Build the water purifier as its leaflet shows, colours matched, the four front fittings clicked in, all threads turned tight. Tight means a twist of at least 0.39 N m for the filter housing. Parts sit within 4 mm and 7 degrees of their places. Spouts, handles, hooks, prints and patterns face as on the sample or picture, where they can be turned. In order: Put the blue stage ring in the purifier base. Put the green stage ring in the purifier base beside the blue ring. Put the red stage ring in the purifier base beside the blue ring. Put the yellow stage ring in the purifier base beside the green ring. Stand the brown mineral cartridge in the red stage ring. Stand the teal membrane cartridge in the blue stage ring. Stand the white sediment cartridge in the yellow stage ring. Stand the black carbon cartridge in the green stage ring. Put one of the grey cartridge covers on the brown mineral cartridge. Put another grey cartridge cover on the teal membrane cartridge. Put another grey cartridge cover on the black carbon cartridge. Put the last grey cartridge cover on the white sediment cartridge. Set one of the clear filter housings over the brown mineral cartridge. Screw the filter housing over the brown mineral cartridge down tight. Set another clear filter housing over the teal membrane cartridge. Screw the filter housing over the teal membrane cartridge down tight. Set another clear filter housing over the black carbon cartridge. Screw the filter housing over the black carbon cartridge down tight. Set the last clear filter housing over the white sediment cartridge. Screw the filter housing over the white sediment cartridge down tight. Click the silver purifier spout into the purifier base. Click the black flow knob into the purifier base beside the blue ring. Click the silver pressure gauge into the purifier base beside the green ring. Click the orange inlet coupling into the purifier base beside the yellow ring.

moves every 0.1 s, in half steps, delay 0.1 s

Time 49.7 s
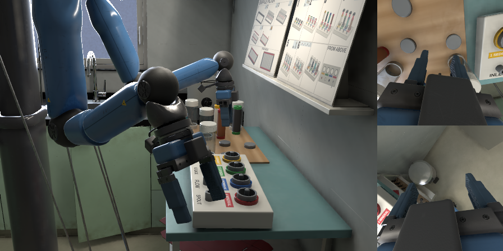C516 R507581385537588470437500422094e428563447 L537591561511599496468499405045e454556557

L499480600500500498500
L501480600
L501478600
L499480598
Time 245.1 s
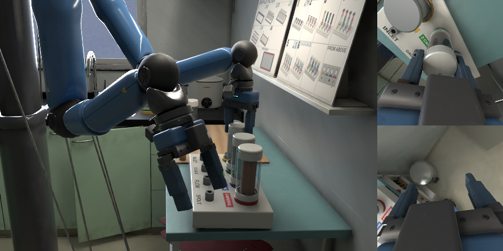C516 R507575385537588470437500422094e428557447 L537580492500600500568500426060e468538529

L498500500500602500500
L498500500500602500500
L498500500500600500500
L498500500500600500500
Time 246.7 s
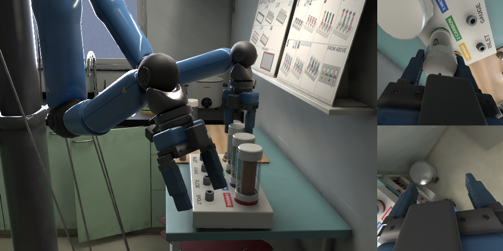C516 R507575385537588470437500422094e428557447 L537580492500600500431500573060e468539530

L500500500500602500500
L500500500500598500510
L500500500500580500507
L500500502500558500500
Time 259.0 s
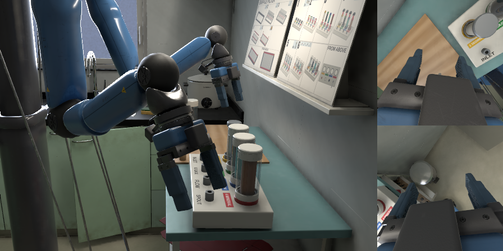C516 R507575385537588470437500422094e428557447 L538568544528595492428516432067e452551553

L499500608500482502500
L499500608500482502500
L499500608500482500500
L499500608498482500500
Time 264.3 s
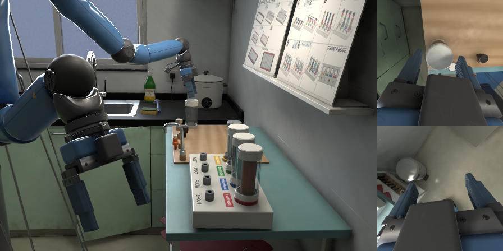C516 R473575369536588470437500423094e395557432 L505583643526597496484500401067e434528588

hold
hold
hold
L498512500
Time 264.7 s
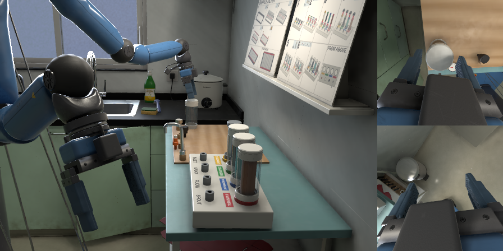C516 R473575369536588470437500423094e395557432 L505583643526597496485500401067e434528588

L496524498
L496532498
L500532500
L500530500
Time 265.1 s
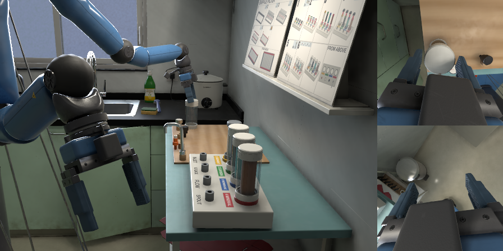C516 R473575369536588470437500423094e395557432 L504589643526597496485500401067e434528588

L500526500
L500516500
hold
hold
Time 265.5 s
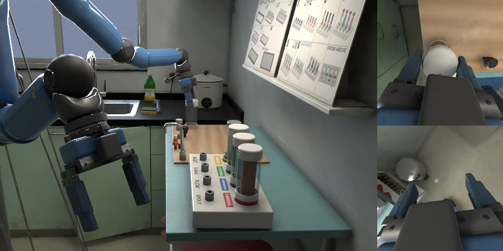C516 R473575369536588470437500423094e395557432 L505594643526597496485500401067e434527588

L498498500500500500486
hold
L500500500
hold
hold
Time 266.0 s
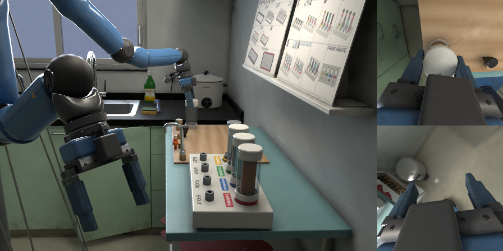C516 R473575369536588470437500423094e395557432 L504594643526597496485500401060e434527588

hold
hold
L500500500500500500504
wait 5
L500484500
L502466496
L505450480502500498500
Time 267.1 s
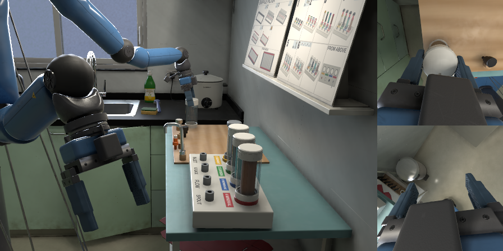C516 R473575369536588470437500423094e395557432 L505591643526597496485500401060e434528588

L511440458
L518444431502500498500
L523454411
L525464401
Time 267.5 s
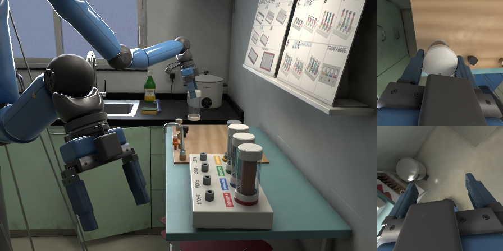C516 R473575369536588470437500423094e395557432 L508580631527596498485502401060e432533582

L526464399498500500500
L527466401
L525466401
L525466401
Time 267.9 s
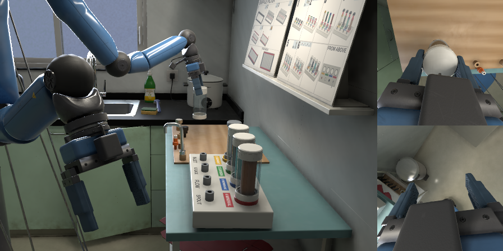C516 R473575369536588470437500423094e395557432 L513572609527596498485502401060e433539571

L525466401
L525464401
L527464401
L527466401
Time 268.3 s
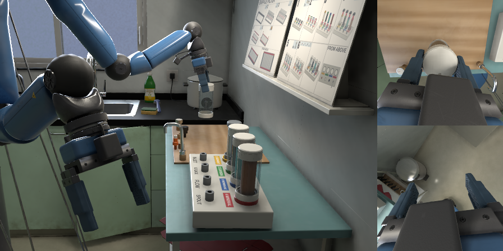C516 R473575369536588470437500423094e395557432 L519564587527596498485502401060e435540562

L525466401
L525464403498500496500
L527464403498500494500
L527464403500502494500
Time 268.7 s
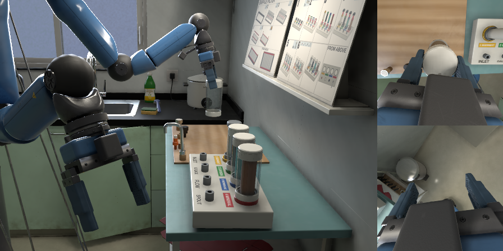C516 R473575369536588470437500423094e395557432 L525557565529596497485501401060e439540553

L525464401500502494500
L527464401498500494500
L527464401498500494500
L525464401
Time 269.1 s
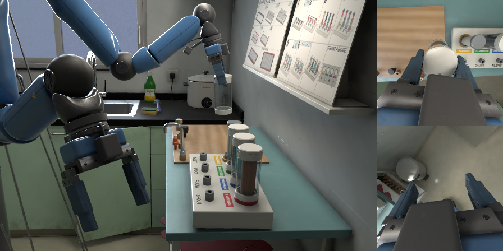C516 R473575369536588470437500423094e395557432 L531549543533594497485502401060e444537544

L525466403498500498500
L523470407498500500500
L521478415498500502500
L514498437498500508500
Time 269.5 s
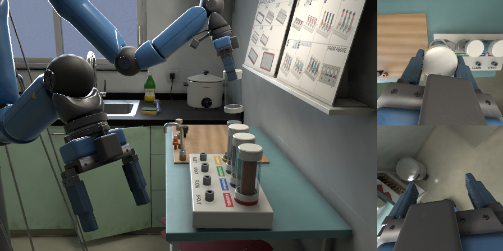C516 R473575369536588470437500423094e395557432 L536542522533594496485501401060e450532534

L505518464500502510500
L500524486500502510500
L500520498500500506500
L498510502
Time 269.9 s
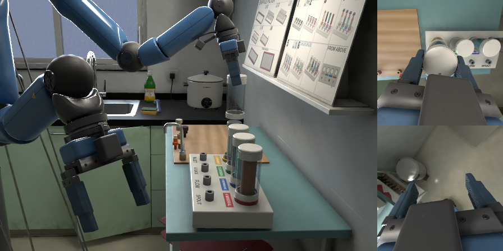C516 R473575369536588470437500423094e395557432 L537546514526596496484500401060e453528529

hold
hold
hold
L500500500
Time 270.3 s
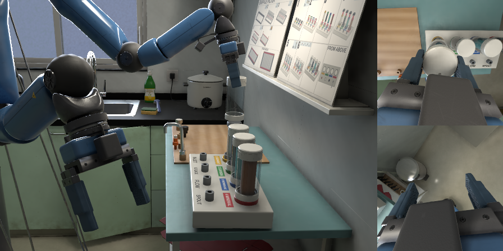C516 R473575369536588470437500423094e395557432 L537547515526596496485500401060e453528529

hold
L500510502502500502500
L502522502
L500532500
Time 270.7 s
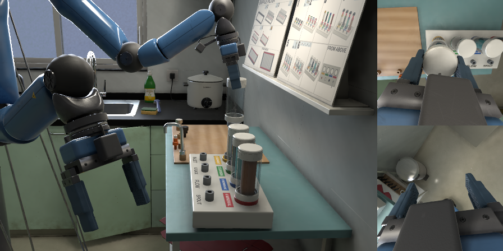C516 R473575369536588470437500423094e395557432 L537549515525597497485501401060e453528529

L498542500
L500556500
L500568500
L498572500
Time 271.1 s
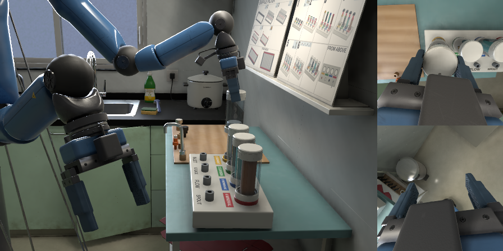C516 R473575369536588470437500423094e395557432 L538560515525597497485501401060e450531529

L498570500
L498556500
L498542500
L500520500
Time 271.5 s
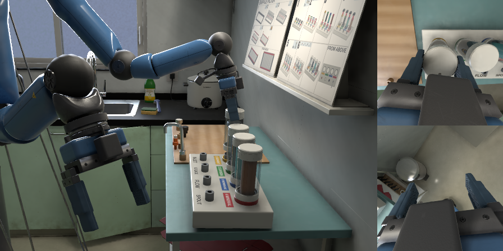C516 R473575369536588470437500423094e395557432 L537574515525597497485501401060e446535530

hold
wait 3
L498500500
L498502500
L498504500
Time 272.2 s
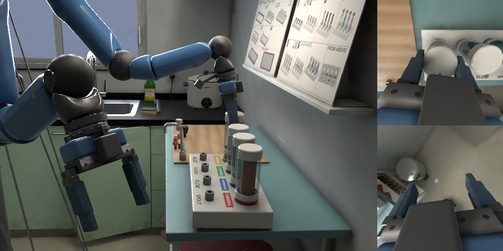C516 R473575369536588470437500423094e395557432 L537576515525597497485501401060e445535530

L500506500
L500508500
L498508500
L498508500
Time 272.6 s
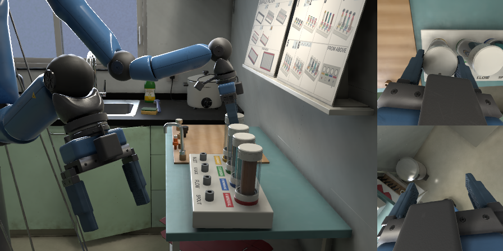C516 R473575369536588470437500423094e395557432 L537577515525597497485501401060e445536530

L500508500
L500510500
L500512502
L500500500
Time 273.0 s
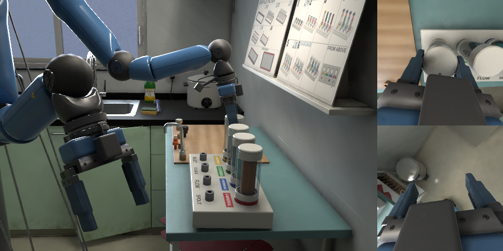C516 R472575369536588470437500423094e395557432 L537578515525597497485501401060e445535530

hold
hold
hold
hold
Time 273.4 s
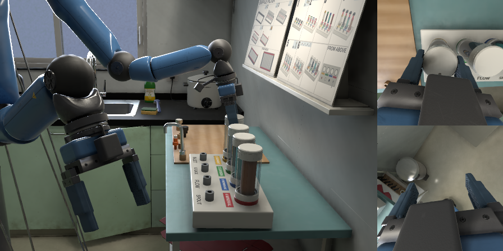C516 R473575369536588470437500423094e395557432 L537578515525597497485501401060e445536530

hold
L498500500500500500510
L498500500500500500507
hold
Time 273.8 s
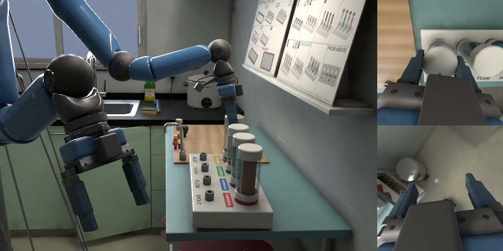C516 R473575369536588470437500423094e395557432 L537578515525597497485501401062e445536530

hold
hold
L500500500500500504500
L500500500500500508500
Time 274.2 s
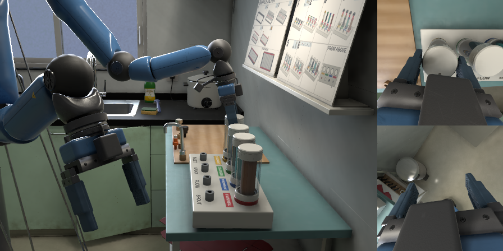C516 R473575369536588470437500423094e395557432 L537578515525597497485501401067e445536530

L500500500503500516500
L498502500503500522500
L498502500503500524500
L498502502503500522500
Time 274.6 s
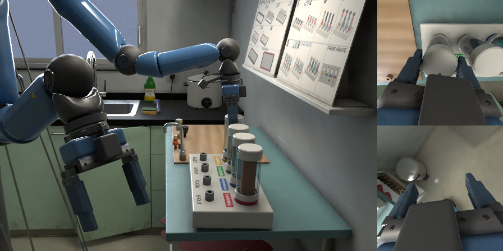C516 R473575369536588470437500423094e395557432 L537579515512599498485500401067e450531529

L498500500503500516500
L498498500502496512500
L498498500500480506500
L500498500500458502500
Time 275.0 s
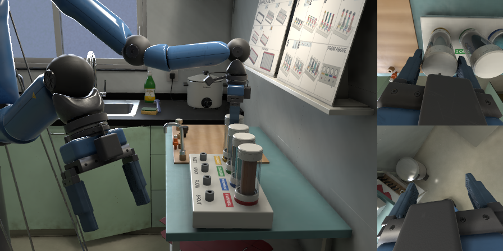C516 R473575369536588470437500423094e395557432 L537579515500600500488500401067e457523528

L500500500500434500500
L500500500500414500500
L498500500500406500500
L500498500500406500500
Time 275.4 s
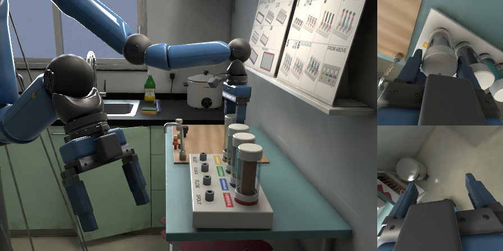C516 R473575369536588470437500423094e395557432 L537579515500600500541500409067e458522528

L500500500500406500500
L500500500500406498500
L500498500500404498500
L498498500500404500500
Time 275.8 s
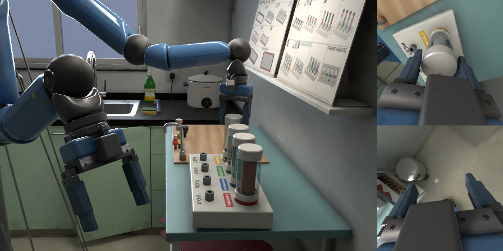C516 R473575369536588470437500423094e395557432 L537579515500600500591500459067e458522528

L500500500500406500500
L500500500500406500500
L500498500500404500500
L500498500500404500500
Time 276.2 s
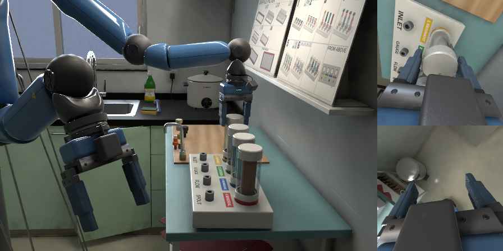C516 R473575369536588470437500423094e395557432 L537579515500600500595500531067e458522528

L500500500500406500500
L498500500500410500483
L498500500500426500500
L500500500500446500500
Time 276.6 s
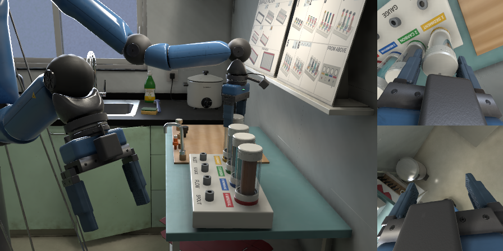C516 R473575369536588470437500423094e395557432 L537579515500600500553500585067e458522528

L500500500500472500500
hold
L498500500500498500500
hold
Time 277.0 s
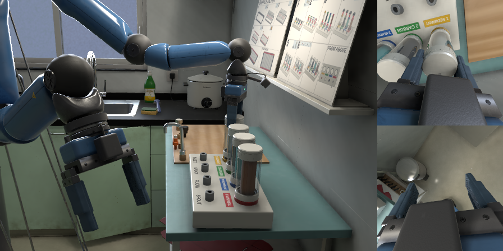C516 R473575369536588470437500423094e395557432 L537579515500600500537500593060e458522528

hold
hold
L500500500500522500500
L500500500500548500500
L500500500500572500500
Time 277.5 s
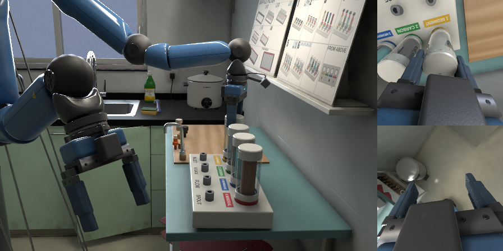C516 R473575369536588470437500423094e395557432 L537579515500600500543500590060e458522528

L500500500500592500500
L498500500500600500500
L498500500500602500500
L500500500500602500500
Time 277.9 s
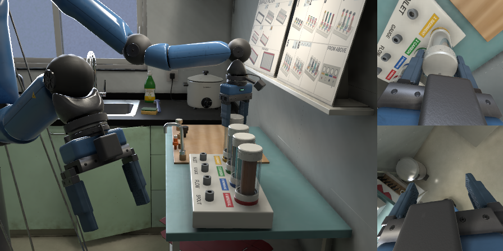C516 R473575369536588470437500423094e395557432 L537579515500600500589500546060e458522528

L500500500500602500500
L500500500500602500500
L500500500500602500500
L500500500500602500500
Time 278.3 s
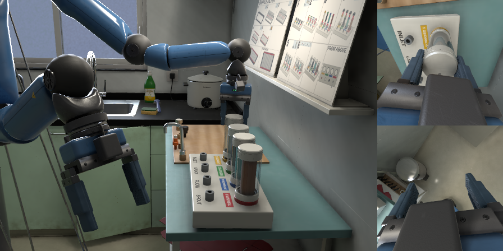C516 R473575369536588470437500423094e395557432 L537579515500600500595500470060e458522528

L500500500500602500500
L500500500500602500500
L500500500500602500500
L500500500500602500500
